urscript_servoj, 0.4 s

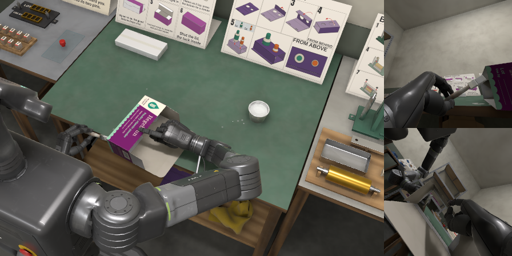R joints 73 36 -122 71 30 65 19, 445 -65 847, 19 82 -54, -25 58 78, 0, tips 32 78 95, 30 114 120, 5 40 64, -10 38 59, -22 37 54. L joints 22 43 -93 100 -90 -90 154, 367 155 822, 91 -33 -25, -37 -38 -85, 8, tips 15 -35 124, 24 -58 125, 7 -58 125, -10 -42 56, -22 -42 51. Torso joints 311. Base. Camera -232 -493 1976, 54 24 -81, 42 -91 1
servoj([1.2745, 0.6351, -2.1331, 1.2334, 0.5189, 1.1366, 0.3232]) # right
rq_move(255) # right
set_thumb([0.032, 0.078, 0.095]) # right
set_index([0.030, 0.114, 0.120]) # right
set_middle([0.005, 0.040, 0.064]) # right
set_ring([-0.010, 0.038, 0.059]) # right
set_little([-0.022, 0.037, 0.054]) # right
servoj([0.3811, 0.7556, -1.6208, 1.7367, -1.5702, -1.5700, 2.6867]) # left
rq_move(233) # left
set_thumb([0.015, -0.035, 0.124]) # left
set_index([0.024, -0.058, 0.125]) # left
set_middle([0.007, -0.058, 0.125]) # left
set_ring([-0.010, -0.042, 0.056]) # left
set_little([-0.022, -0.042, 0.051]) # left
set_torso([0.311])
set_base([0.000, 0.000, 0.0000])

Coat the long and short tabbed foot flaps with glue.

servoj([1.2775, 0.6350, -2.1365, 1.2385, 0.5153, 1.1183, 0.3186]) # right
set_thumb([0.033, 0.078, 0.095]) # right
set_index([0.029, 0.100, 0.125]) # right
servoj([0.3667, 0.6395, -1.6155, 1.6750, -1.6066, -1.6429, 2.6507]) # left
rq_move(255) # left
set_thumb([0.015, -0.046, 0.121]) # left
set_index([0.023, -0.054, 0.124]) # left
set_middle([0.006, -0.052, 0.122]) # left
set_ring([-0.011, -0.042, 0.057]) # left
set_little([-0.021, -0.041, 0.051]) # left
set_base([0.000, 0.000, -0.0001])
